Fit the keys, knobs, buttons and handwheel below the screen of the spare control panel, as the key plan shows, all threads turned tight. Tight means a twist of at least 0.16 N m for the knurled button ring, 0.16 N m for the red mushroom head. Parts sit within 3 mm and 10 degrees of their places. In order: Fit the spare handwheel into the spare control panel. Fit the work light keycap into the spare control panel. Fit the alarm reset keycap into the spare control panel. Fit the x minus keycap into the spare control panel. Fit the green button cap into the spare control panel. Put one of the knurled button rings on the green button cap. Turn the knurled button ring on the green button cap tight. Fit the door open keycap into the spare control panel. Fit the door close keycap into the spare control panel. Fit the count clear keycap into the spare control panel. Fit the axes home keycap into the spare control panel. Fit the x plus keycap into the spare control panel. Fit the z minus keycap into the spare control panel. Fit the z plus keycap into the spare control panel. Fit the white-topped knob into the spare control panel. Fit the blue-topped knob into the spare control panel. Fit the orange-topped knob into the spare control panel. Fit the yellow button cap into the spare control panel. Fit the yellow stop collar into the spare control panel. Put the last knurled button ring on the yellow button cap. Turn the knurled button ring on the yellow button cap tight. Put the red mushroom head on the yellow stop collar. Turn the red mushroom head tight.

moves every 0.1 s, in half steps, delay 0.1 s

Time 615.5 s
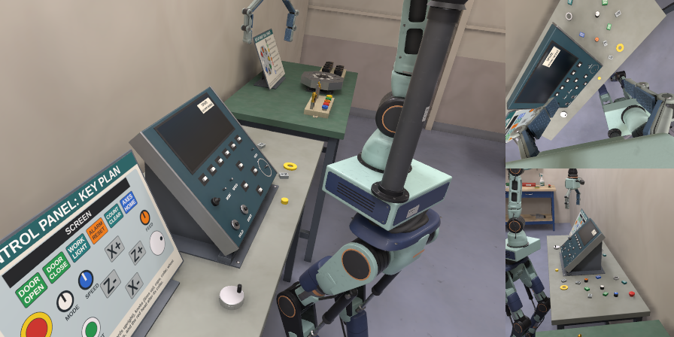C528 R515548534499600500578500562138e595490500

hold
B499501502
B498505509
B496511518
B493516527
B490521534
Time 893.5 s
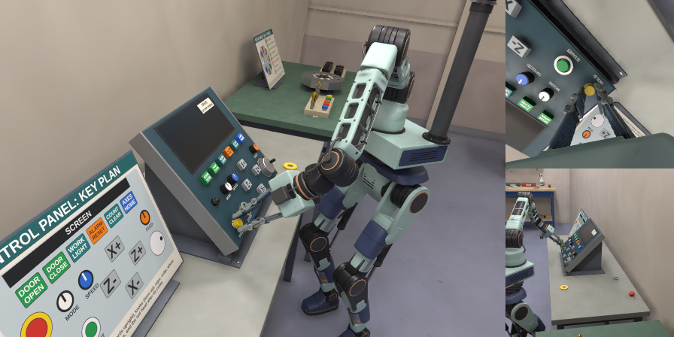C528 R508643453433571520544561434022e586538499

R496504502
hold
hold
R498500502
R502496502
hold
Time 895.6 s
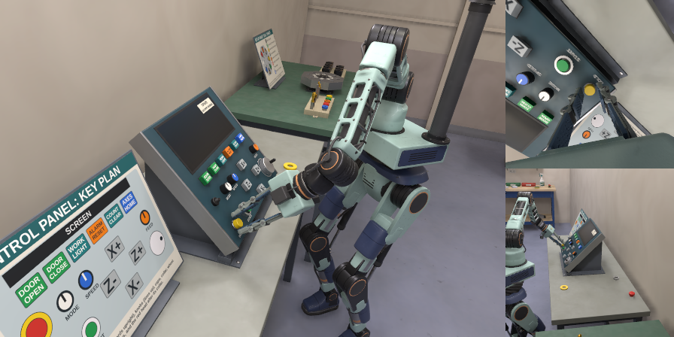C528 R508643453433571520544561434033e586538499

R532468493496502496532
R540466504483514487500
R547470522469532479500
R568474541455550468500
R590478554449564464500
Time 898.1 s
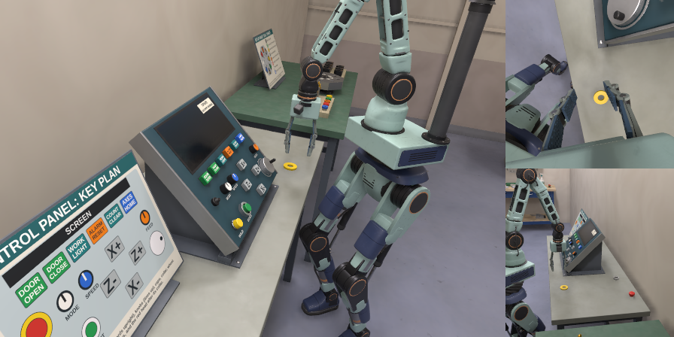C528 R553641566500600499402500518065e596494566

R499530584504526500500e457516516
R500532560502524500500e457518516
R499538530502514500500e455522512
R498538508
R498522500
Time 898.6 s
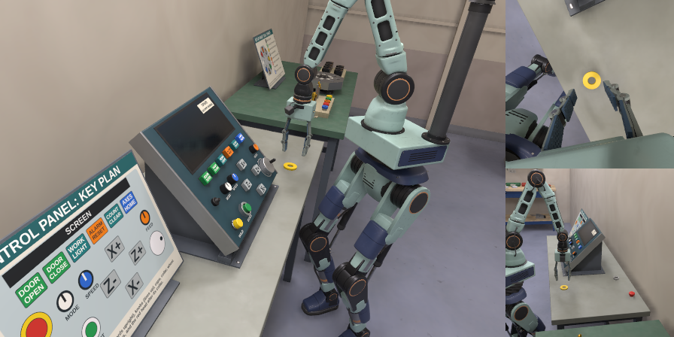C528 R553650583500600500407501537065e585498572

R500506500
hold
hold
hold
R496512500
R494522500
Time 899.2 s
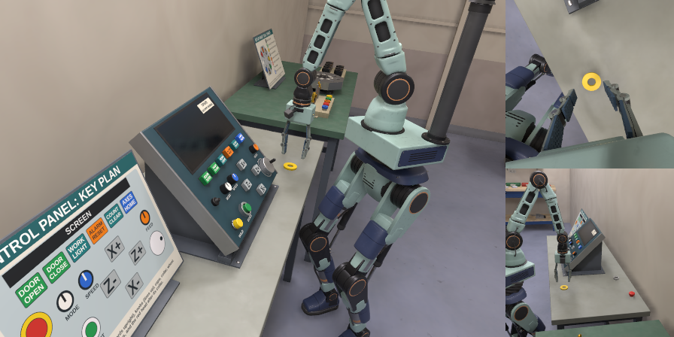C528 R552652582500600500407500537065e580501572

R492532500
R496540500
R498540502
R498532500
R500520500
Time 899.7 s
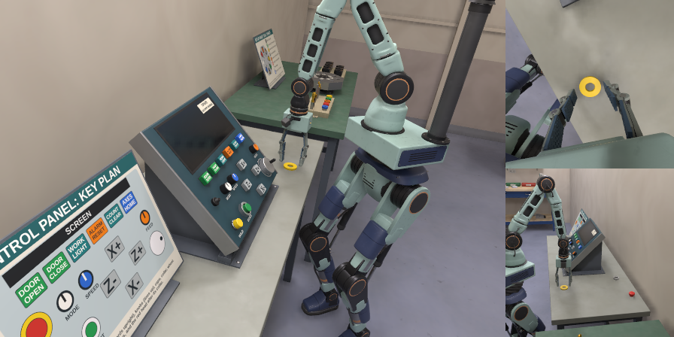C528 R551661583501600500407500537065e572506575

R500512500500500500478
R500506500
hold
hold
hold
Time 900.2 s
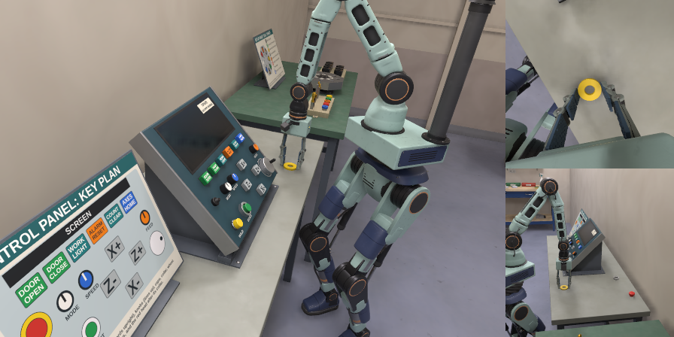C528 R551664583500600501407500537051e569509576

hold
hold
hold
R500480498
R498458494
R497440472500496500500
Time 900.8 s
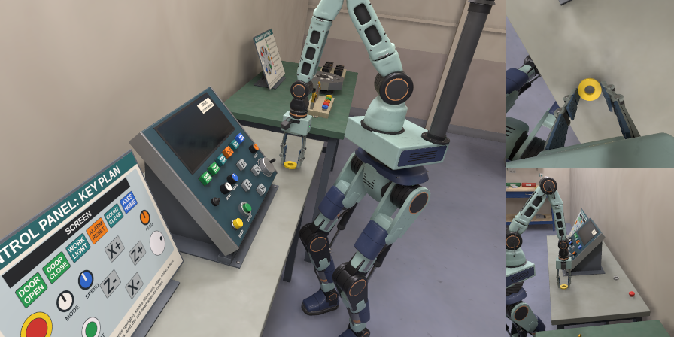C528 R551661582500600500407500537051e570507576

R496432444500494500500
R497430418500492500500
R500434402500492500500
R500442392500492502500
R501448382500492502500
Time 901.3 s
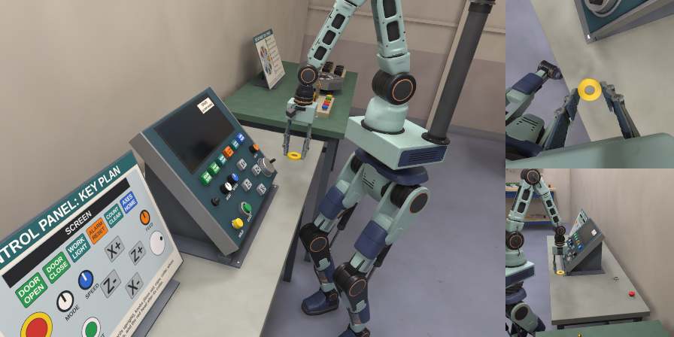C528 R551643563499600501405499531051e590496563

R505460378500492502500
R505468378500492502500
R507478378500492504500
R507486374500492504500
R507496372500490506500
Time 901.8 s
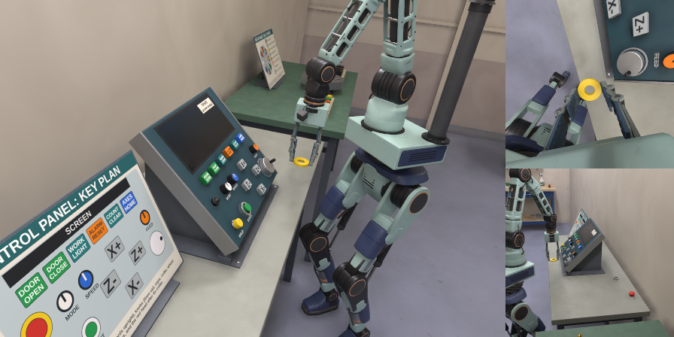C528 R553634530496600502403496524051e601494554

R505502374500488506500
R501508376502488508500
R495510376504488512500e499526422
R483510375503484516500e505532416
R467504385505482520500
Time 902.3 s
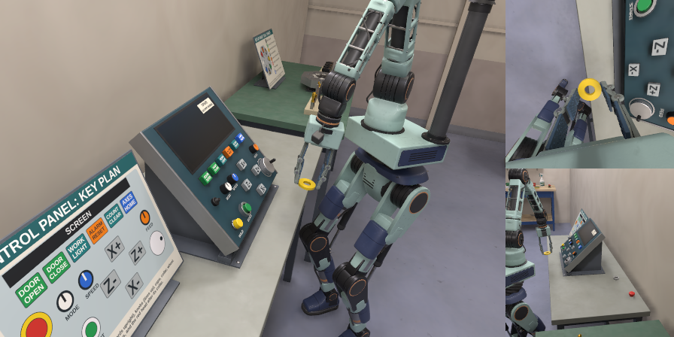C528 R553635496488599505402487513051e601499537

R444490400509480524500
R423474415511480526500
R407456434513482529500
R398446450513482531500
R394442456515484531500
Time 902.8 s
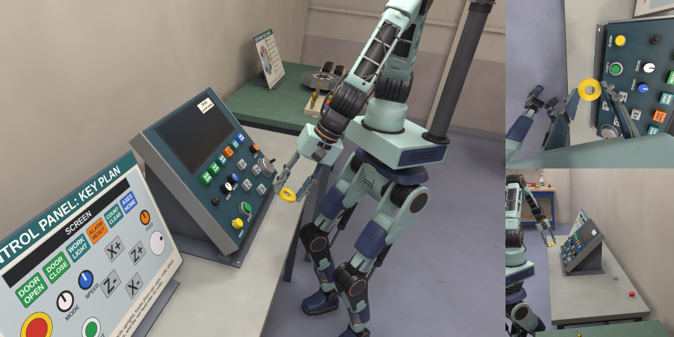C528 R535629472465593511406465493051e602508519

R392446456515486531500
R394458448517486531500
R400476444517486531500
R416498449515488531500
R436518461513490527500
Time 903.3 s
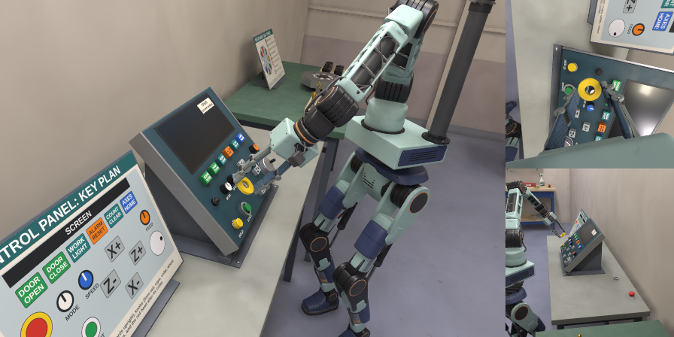C528 R507618458440578518420445476051e599520506

R453528484507494516500
R464532501
R478520509
hold
hold
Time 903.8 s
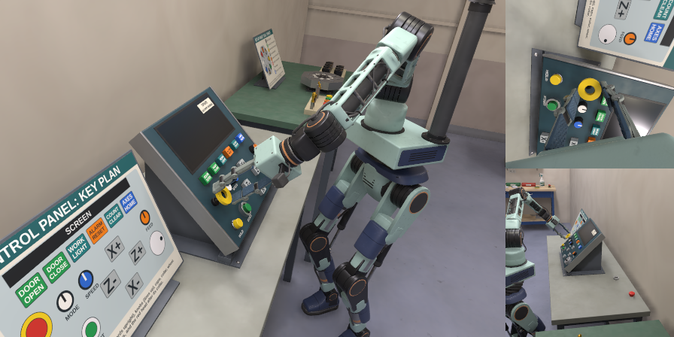C528 R498624455432571519427438470051e597532498

hold
R500502502502500500500
hold
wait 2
R500502500
R500506500
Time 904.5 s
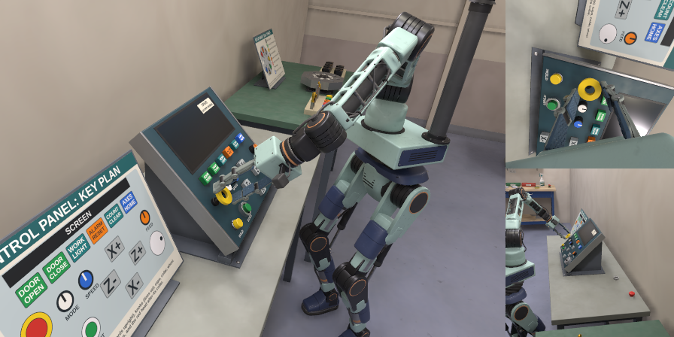C528 R498624455432571520427438470051e597532498

R498510500
R496510502
R494508504
R492508504
R492508504
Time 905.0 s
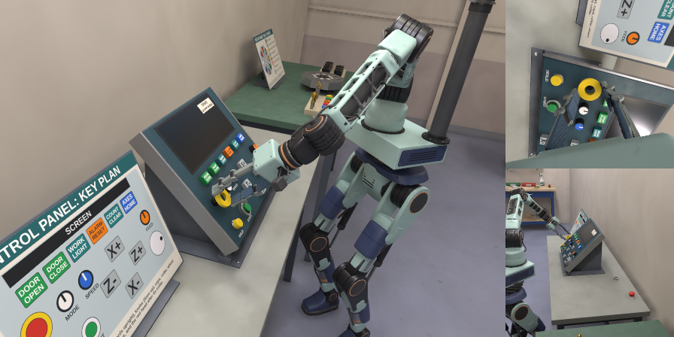C528 R497627456432571520427438470051e596533497

R492508502
R492508502
R492508502
R492508502
R494508502
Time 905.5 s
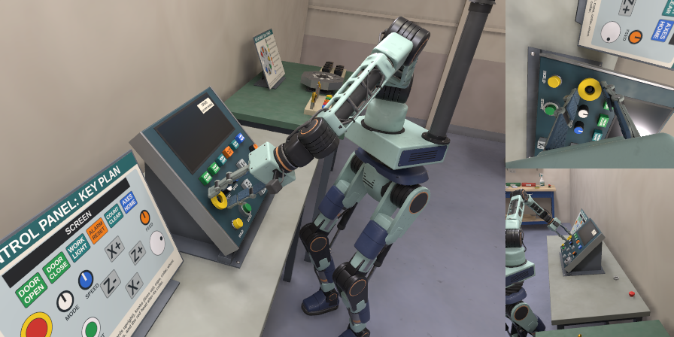C528 R495629456432571520427439470051e594535497

R494508502
R492508504
R492510504
R492508504
R490510504
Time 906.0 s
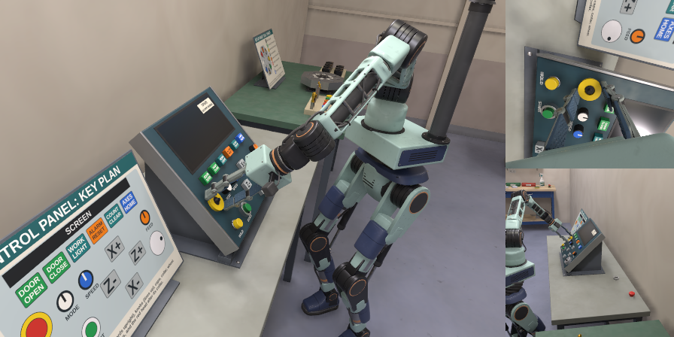C528 R493630457432571520427438470051e593536497

R488514504
R484518505
R482520505
R498502500
hold
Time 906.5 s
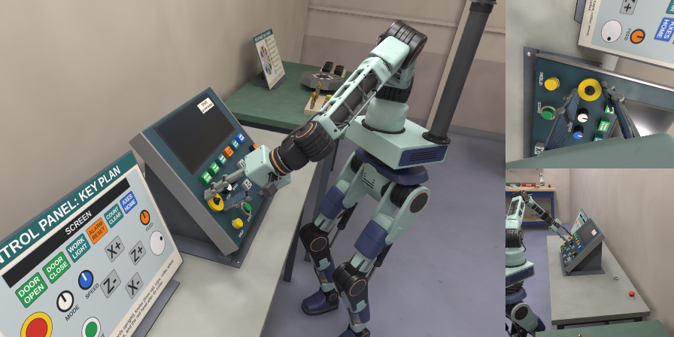C528 R493631457432571520427438470051e593537496

hold
hold
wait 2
R502498502
R504494500
hold
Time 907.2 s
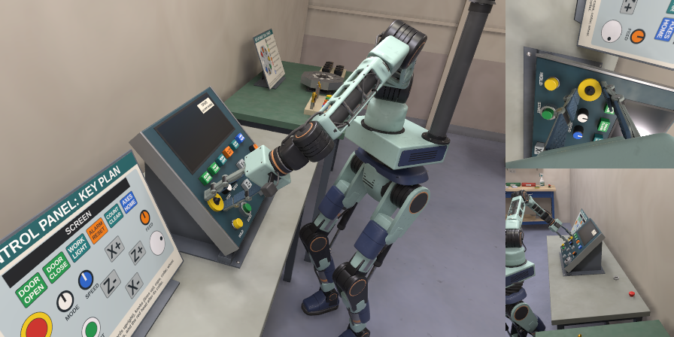C528 R493631457432571520427438470051e593536497

hold
R502498500500500500500
hold
hold
hold
R500500500
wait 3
R500500500500500500511
hold
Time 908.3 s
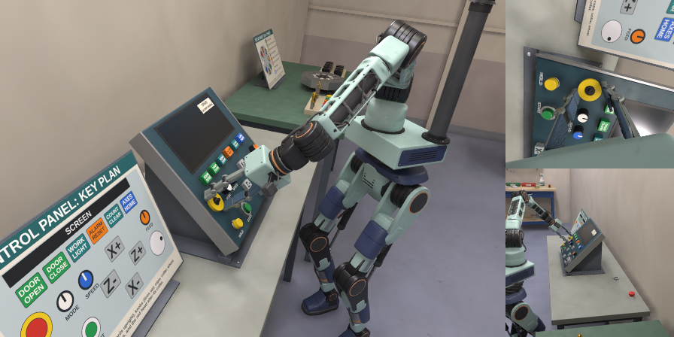C528 R493631457432571520427438470051e593537497

hold
hold
R504496500
R518482497
R528466495500502498489
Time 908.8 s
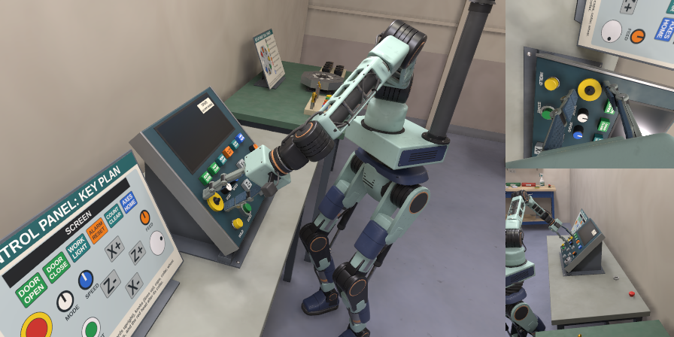C528 R493631457432571520427438470062e593536497

R528454509494504492500
R517446531491506488500
R504432560489508486500
R497422578489510484500
R490418588489510484500
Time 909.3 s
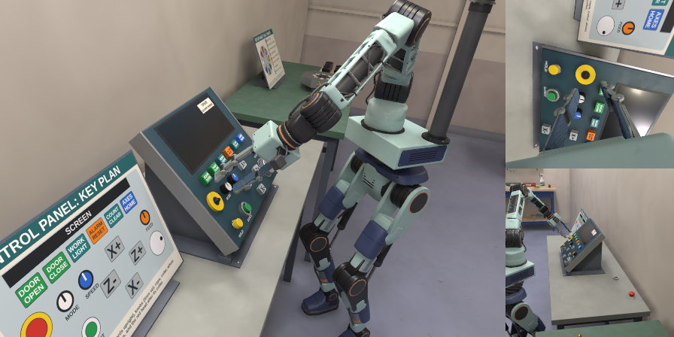C528 R498617463438577518422442476051e595522506

R486420592491510484500
R482422595491510484500
R478424595491510484500
R476426597491510486500
R474430595491510486500
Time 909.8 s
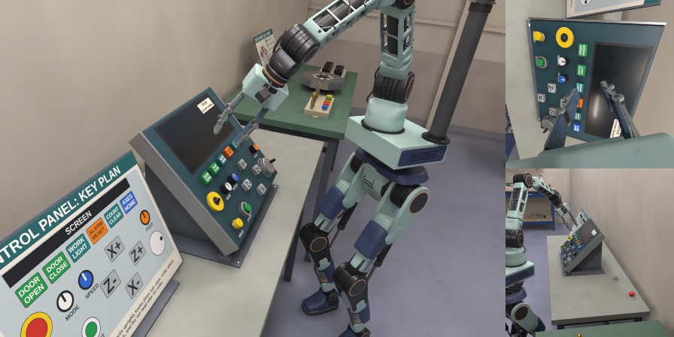C528 R493594490452587514412454490051e592503533

R470432597491512486500
R466438599493512486500
R464442601493512486500
R462446603491512486500
R460452604491514486500
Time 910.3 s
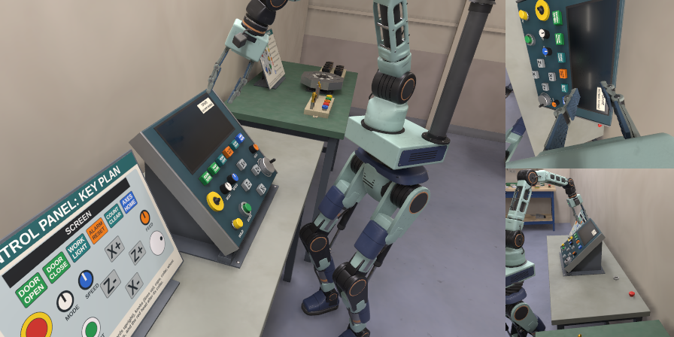C528 R486578514464593511407464501051e589500544

R458460606493514486500
R454472608493514486500
R453482610493516486500
R451498612493518486500
R449516610493518486500
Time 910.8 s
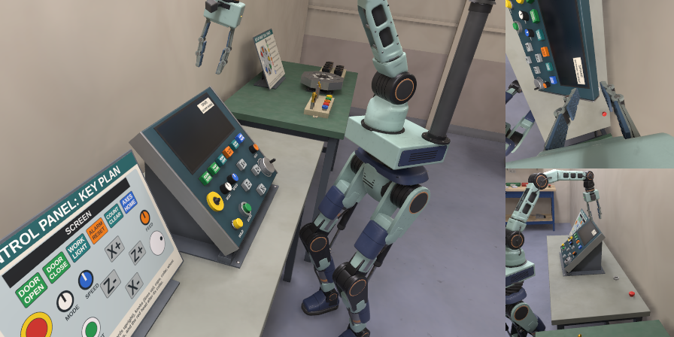C528 R474568543479598506404478516051e575505554

R452536604494518488500
R456554598494518488500
R462572589494518490500
R467588579496518492500
R471600567498518494500
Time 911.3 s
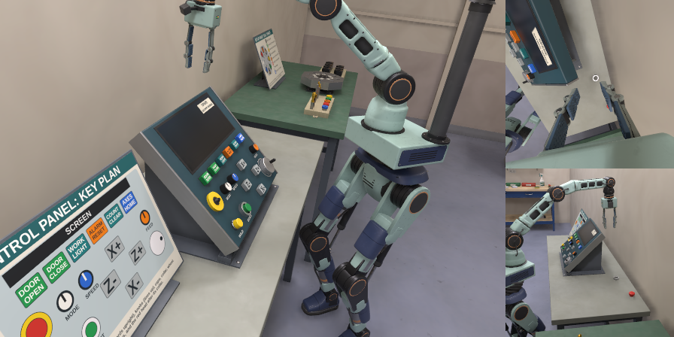C528 R461578571492600502406492533051e553523566

R478604555498516494500
R484612547498516494500
R490614540500514496500
R495618530500512498500e484532501
R499620524500512500500
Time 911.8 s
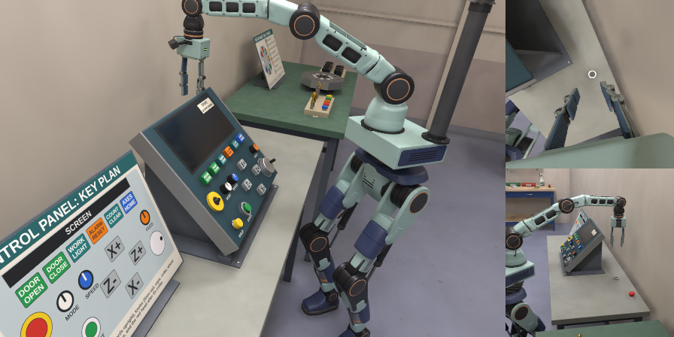C528 R456608586499600501412499547051e544538573

R501622516500512500500
R506620510500512500500
R508612504500512500500
R508596502500512500500
R504576500
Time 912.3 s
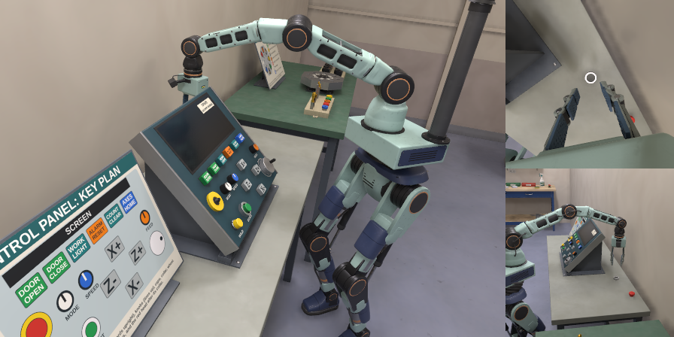C528 R457640590501600500418501557051e539548574

R500552500
R500526500
hold
hold
hold
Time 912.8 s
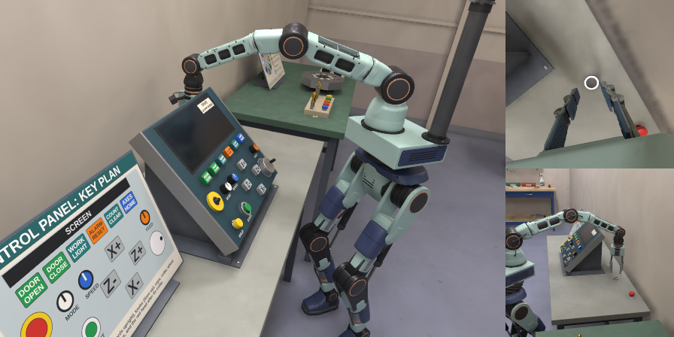C528 R457652590501600500420501560051e538553574

hold
R498508500
R494520502
R494532502
R494536502
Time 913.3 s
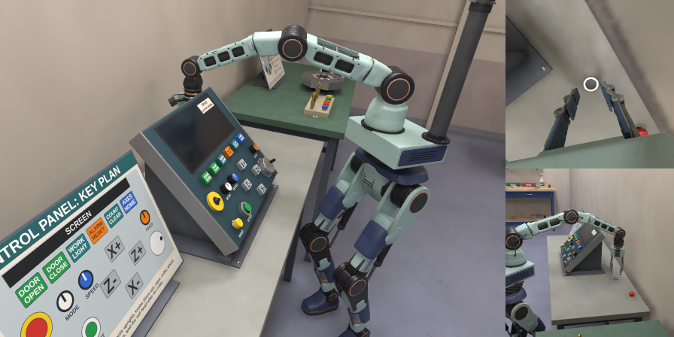C528 R456655590501600500420501560051e537555574

R498534500
R498530500
R500520500
R500512500500500502478
hold
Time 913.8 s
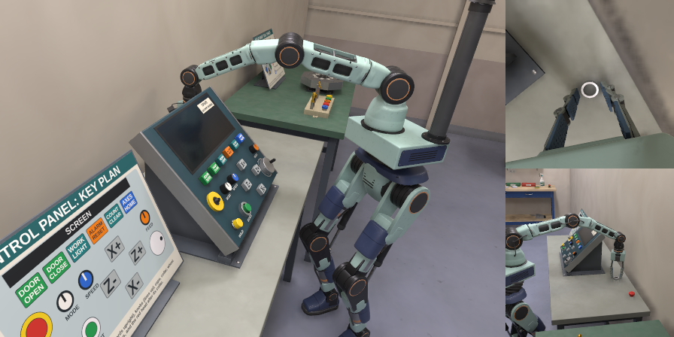C528 R456663590501600500420501560051e536561575

hold
hold
hold
hold
hold
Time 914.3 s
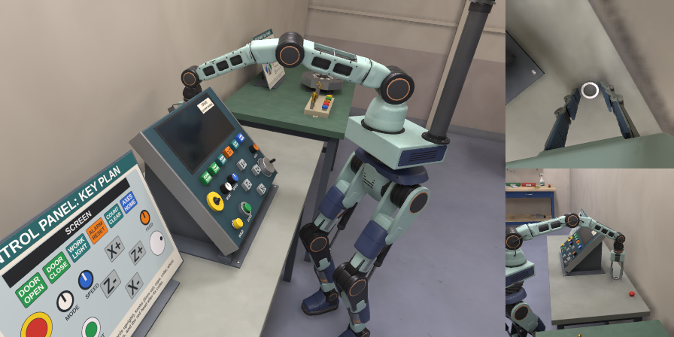C528 R456663590500600500420500560044e536560575

hold
hold
hold
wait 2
R500478500500498500500
R502450500500492500500
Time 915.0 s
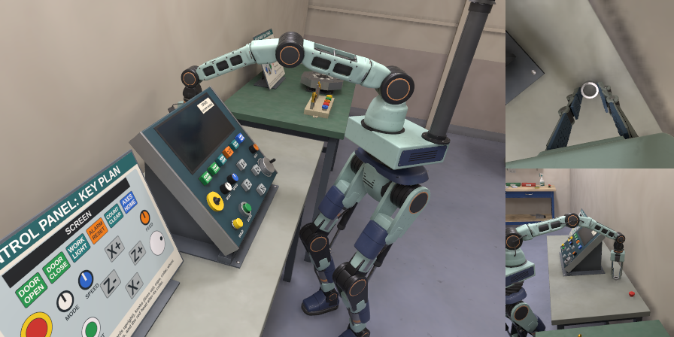C528 R456663590500600500420500560038e536560575

R510416498500478500500
R520394497500466498500
R524378495502462498500
R526376493500462500500e539414488
R526376489500462500500e540422490
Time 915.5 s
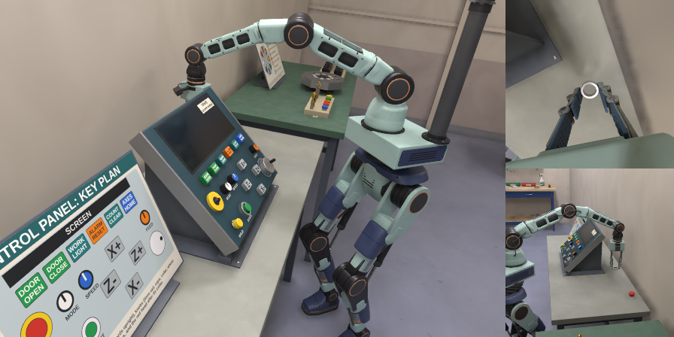C528 R459640590499600501409499540038e542542574

R525376487500462500500
R523378483502460500500
R521378479502458500500
R521378473502454500500
R519380465502448502500
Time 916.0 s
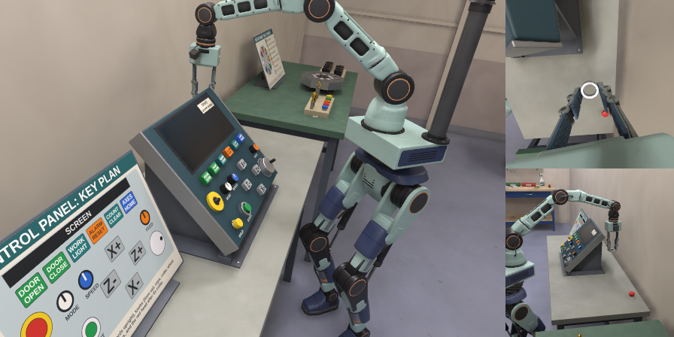C528 R466607586497600501400497504038e554523572

R522386455504442502500
R522390443506434504500
R525406429508426506500
R530422415512420508500
R536448397516414511500
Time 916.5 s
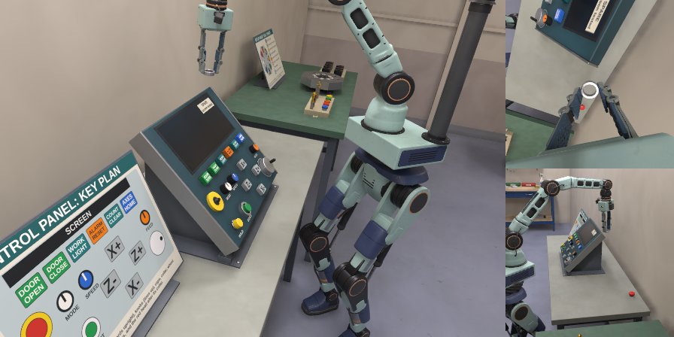C528 R472577572491600503415494448038e566510569

R541474386518414511500
R543504386518422509500
R543522388518428509500
R544536392520436511500
R546544394520442511500
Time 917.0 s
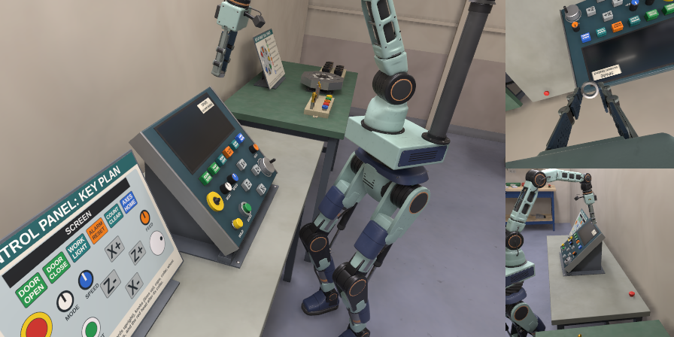C528 R483572542477597508475502403038e584499561

R546550396520446509500
R544554396520450509500
R542558400520456509500
R544562398520458509500
R542564400522460507500
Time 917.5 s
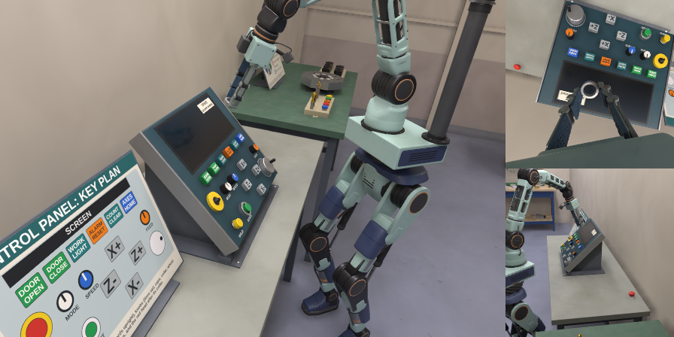C528 R496586514463592512523522405038e591497554

R540566400522460507500e492518442
R538568401522462507500
R538568403522466509500
R536572403522466509500
R532572403522468509500
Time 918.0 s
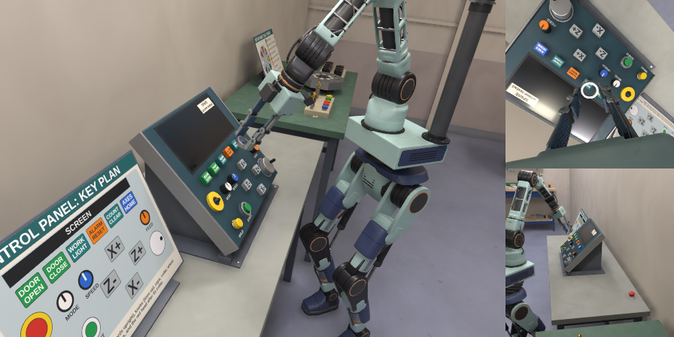C528 R507604487451586516552543426038e588503537

R528572405524468507500
R526574407524468507500
R522576409526468509500
R516574415526470509500
R505566432526470509500
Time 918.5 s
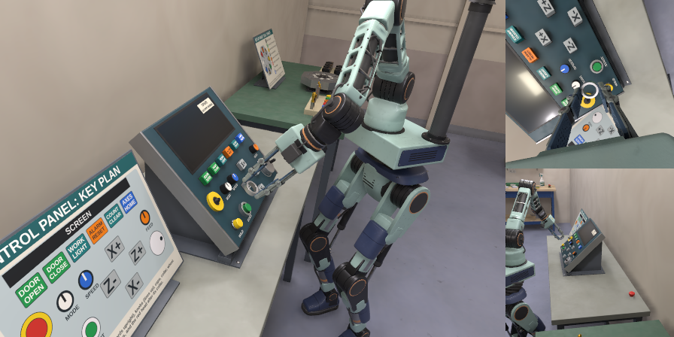C528 R515624461440578519566561456038e585520514

R494552456524474509500
R483540483516484505500
R476532501
R480518507
hold
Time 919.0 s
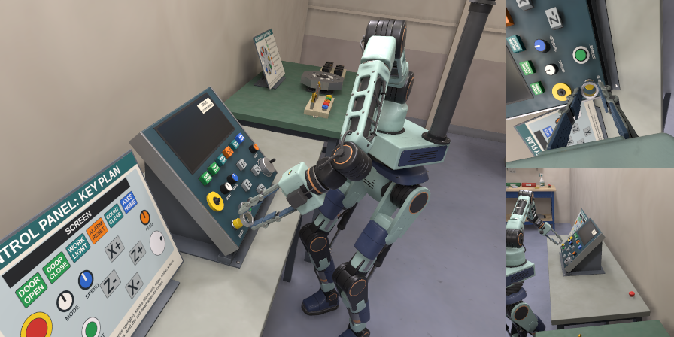C528 R512639451433571521568570480038e584536502

hold
hold
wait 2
R498502502500498502500
R498504504
R496506504
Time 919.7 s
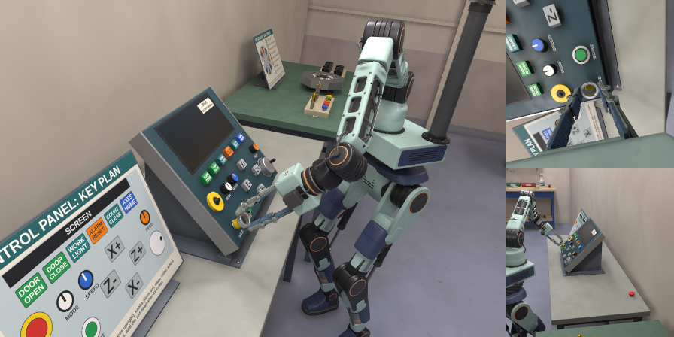C528 R511639452432571520568571480038e584536502

R494508502
R492510502
R492508502
R492508504
R492508504
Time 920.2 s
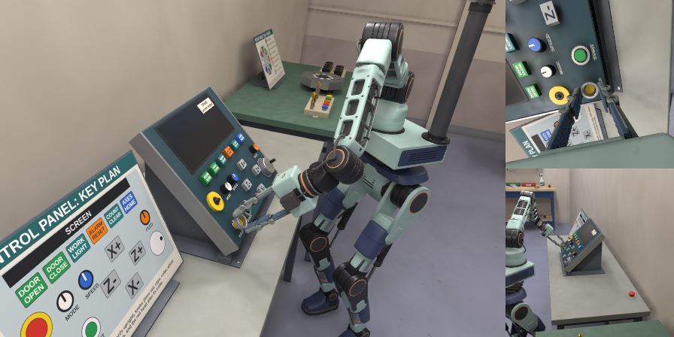C528 R510641452432571520568571480038e583537502

R492508502
R492508502
R492508504
R492506504
R500500500
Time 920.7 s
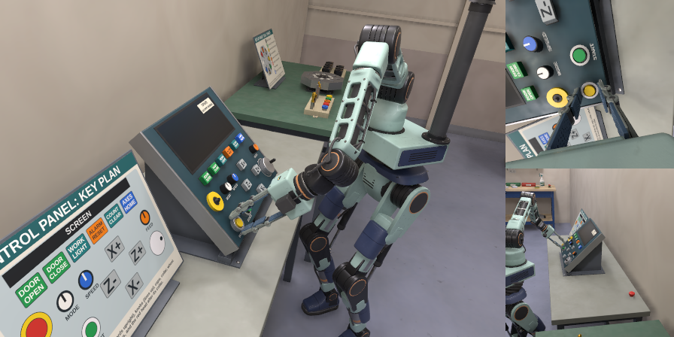C528 R508643453432571520568571480038e582538501

hold
hold
hold
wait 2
R498500502478524507500
R498500502453548514500
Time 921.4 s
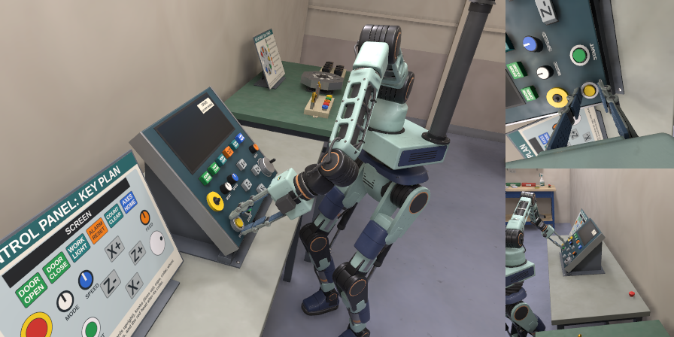C528 R508643453432571520567571477038e582538501

R498502502437566519500
R498502502427576523500
R498502502423580523500
R498502502423582523500
R498502500423582525500
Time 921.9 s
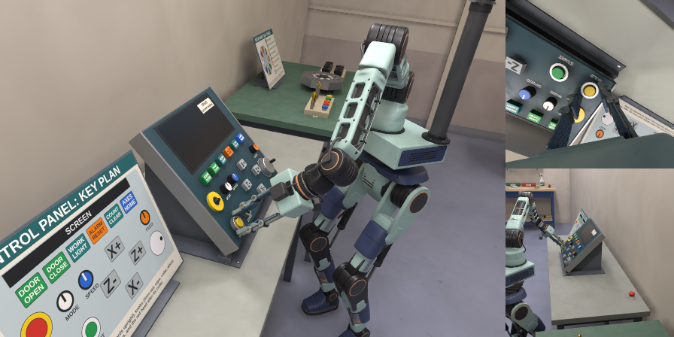C528 R508643453432571520522545414038e586538499

R498502500421584525500
R498502500421582525500
R498500500421582525500
R496500500423582525500
R496500500421582525500
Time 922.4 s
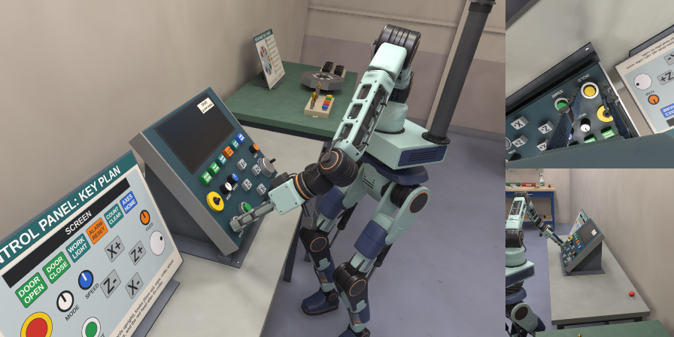C528 R508643453432571520442466426038e593539496

R496500500421582525500
R496500500421582525500
R496500500421582525500
R496500500421582525500
R496498500423582525500
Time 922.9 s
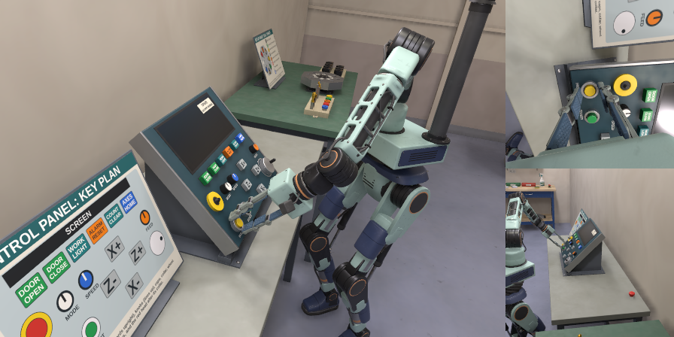C528 R508644453433571520430430512038e598540493

R496498500423582525500
R496498502423580527500
R496498502423582527500
R496498502421582527500
R496498502421582527500
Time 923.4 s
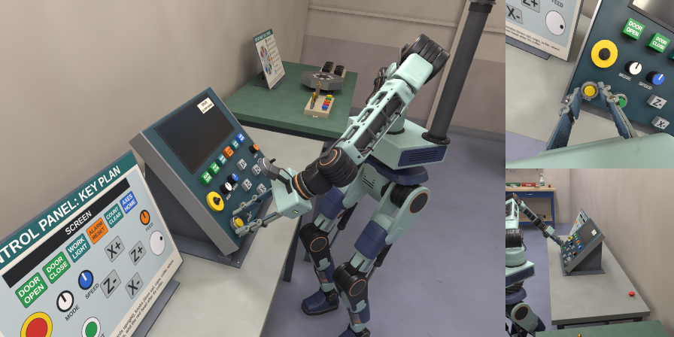C528 R508644453433572520496470595038e608544488

R496498502423582527500
R496496502423582525500
R496496502423582525500
R496496502423582527500
R496496502423582527500
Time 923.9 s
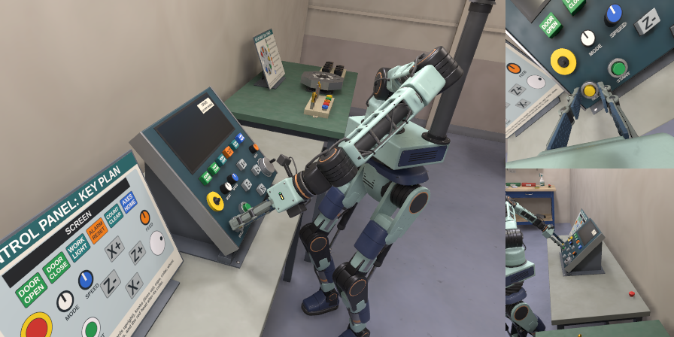C528 R508644453433572519559536572038e614549485

R496496502425580525500
R496496502433572523500e533542487
R496496502447558520500e535552485
R496496502467534513500e526540489
hold
